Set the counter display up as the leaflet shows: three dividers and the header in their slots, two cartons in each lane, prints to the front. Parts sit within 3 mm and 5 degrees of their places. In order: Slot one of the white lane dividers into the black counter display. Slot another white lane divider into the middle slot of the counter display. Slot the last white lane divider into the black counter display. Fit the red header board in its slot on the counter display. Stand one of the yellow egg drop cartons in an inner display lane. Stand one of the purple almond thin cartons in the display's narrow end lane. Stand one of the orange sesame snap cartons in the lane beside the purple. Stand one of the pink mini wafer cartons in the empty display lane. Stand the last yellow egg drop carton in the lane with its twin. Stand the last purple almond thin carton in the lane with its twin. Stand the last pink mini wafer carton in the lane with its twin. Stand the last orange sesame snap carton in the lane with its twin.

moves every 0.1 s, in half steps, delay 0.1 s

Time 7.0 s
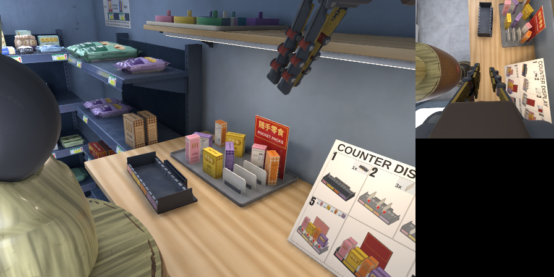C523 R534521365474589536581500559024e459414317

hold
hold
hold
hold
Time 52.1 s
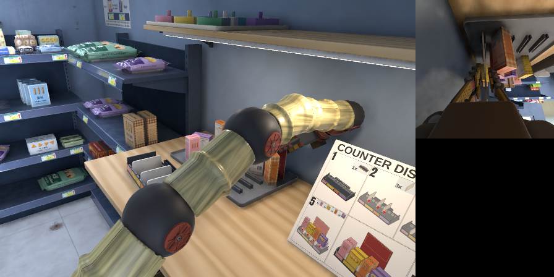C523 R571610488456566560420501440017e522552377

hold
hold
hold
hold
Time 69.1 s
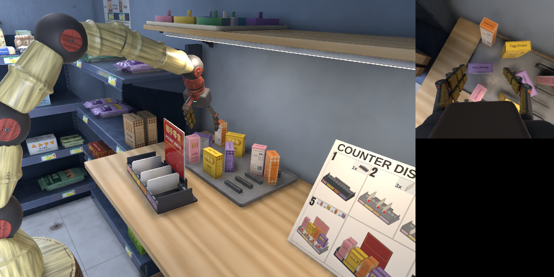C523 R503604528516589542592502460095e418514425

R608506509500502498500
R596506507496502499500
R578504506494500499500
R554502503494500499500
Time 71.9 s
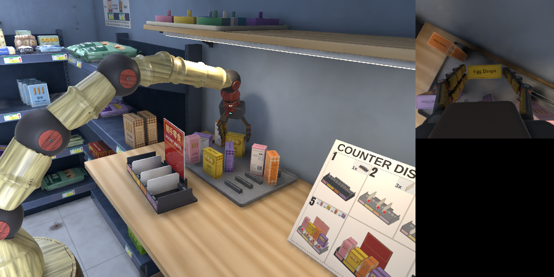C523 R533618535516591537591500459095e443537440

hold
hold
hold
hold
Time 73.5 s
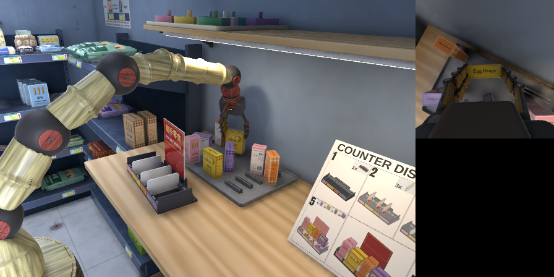C523 R533613535516591537591500459078e442536440

R438434505514504488500
R417434508517506487500
R407438508517510487500
R402446505514516492500
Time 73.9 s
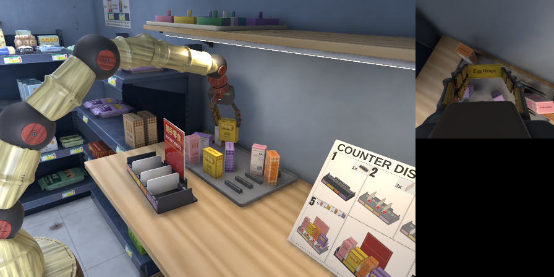C523 R520599537526585545590497456078e425520431

R398454500509518495500
R396460492506520501500
R393470485501522506500
R392478477498522510500
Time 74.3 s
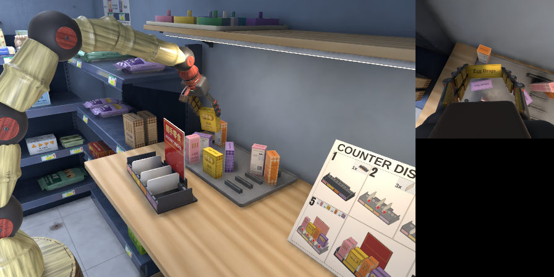C523 R501591537534581547584497445078e412512425

R391488471494522511500
R393496463494520513500
R394500455492520513500
R398506447492522513500
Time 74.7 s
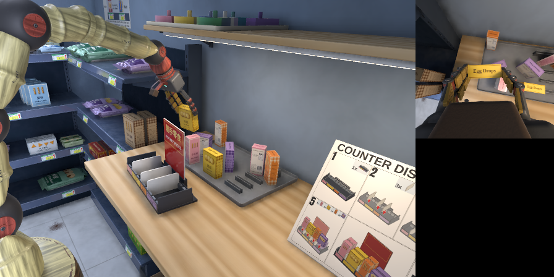C523 R477589531536585539573501432078e397505415

R403508442492524513500
R410512433492524513500
R420516423492522511500
R442518413494520509500
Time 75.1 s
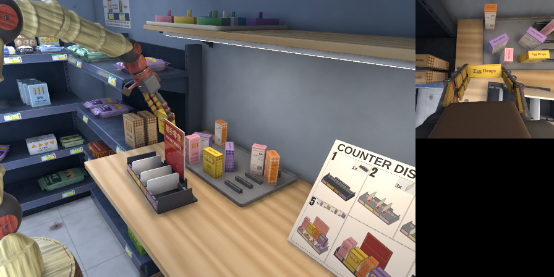C523 R457591519535589529560502420078e389502405

R466518405495518505500
R496518398495512505500
R514520397493506503500
R526516407
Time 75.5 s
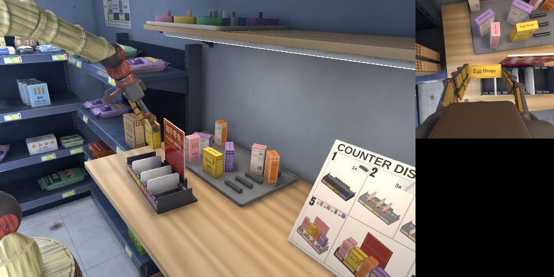C523 R452596500535591523552502414078e383501392

R528512424496500499500
R522506445496498499500
R514504464
R507498483
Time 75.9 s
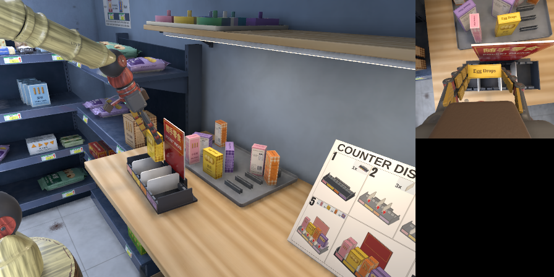C523 R456598486535591522552500415078e380501387

R503498492
hold
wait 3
R501496496
R501496494
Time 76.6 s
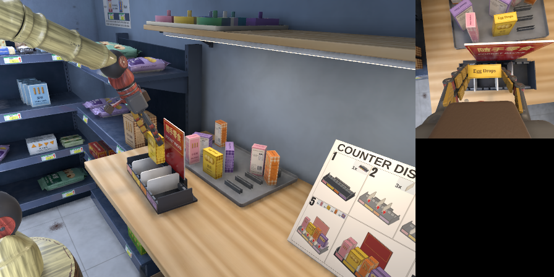C523 R457599485535591521552500415078e380501387

hold
hold
hold
R498504498500500498500
R498514498502500498500
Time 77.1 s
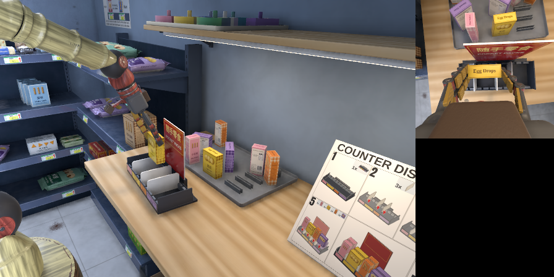C523 R457599485535591521552500415078e380501386

R501524496502500498500
R501530496
R500544498
R500554498
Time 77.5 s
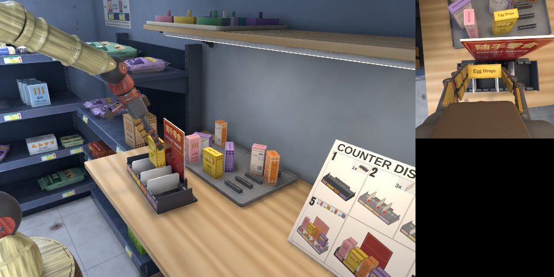C523 R457603485536591522552500415078e381501387

R501552496
R501538496
R499524496
R499516496500500500510
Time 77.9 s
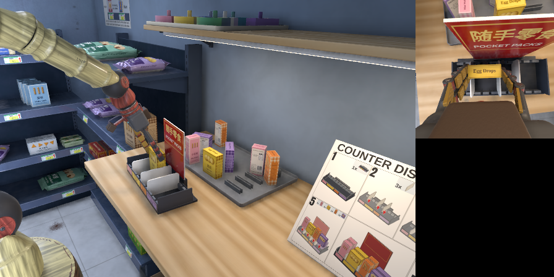C523 R457615485536591522552500415078e384502392

hold
hold
hold
hold
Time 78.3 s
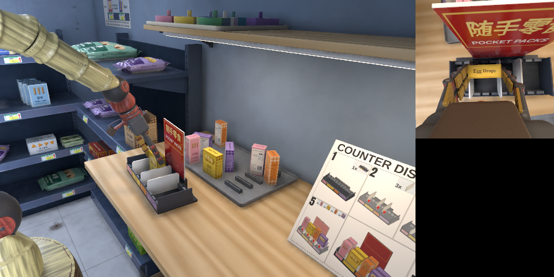C523 R457617485536591522552500415081e384503392

hold
hold
hold
R495484495
R487468492500500500460
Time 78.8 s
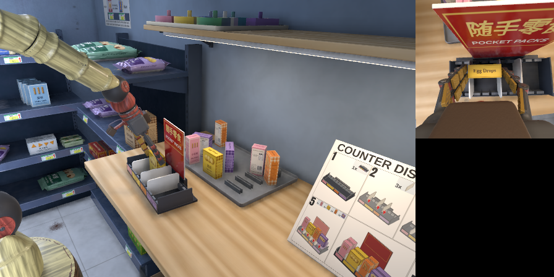C523 R457616485536591522552500415088e383502392

R480448488500500500460
R475438490500502500460
R478440510500504500500
R484450536502510502464
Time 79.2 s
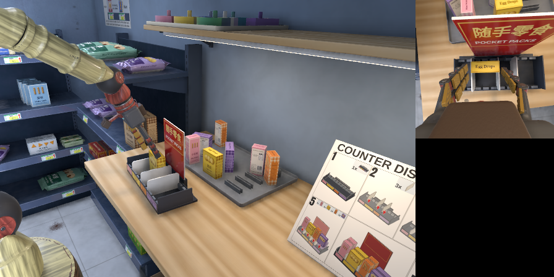C523 R454608483536591521552500415083e380501386

R492468557502520502500
R500480569502532502500
R504488568500538502500
R507492562500540500500
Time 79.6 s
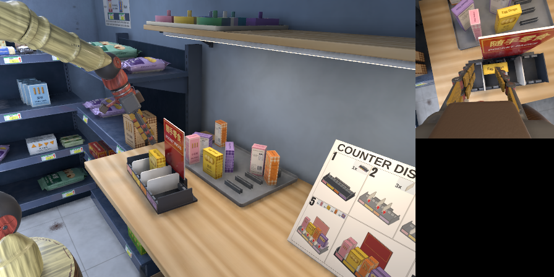C523 R452600495538591516536501407047e385502397

R510496557502540500500
R514498557502540500500
R524500557500540500500
R530502558500540500500
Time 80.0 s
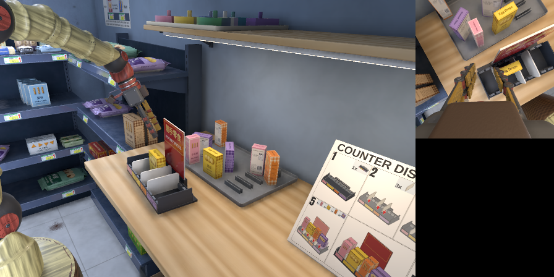C523 R454600508541591504508501400047e391505415

R543502558500540500500
R551502556500538500500
R564504552500538500500
R574504552500538498500
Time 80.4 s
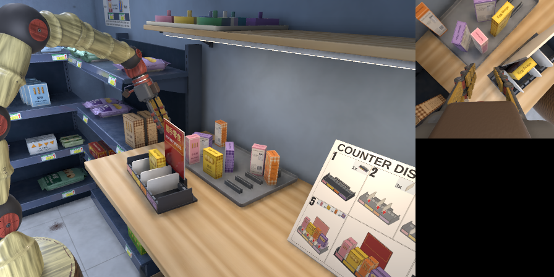C523 R462601519540591493483500401047e397511429

R586504552500534498500
R593506551500528498500
R590506544500516498500
R577504536501506496500
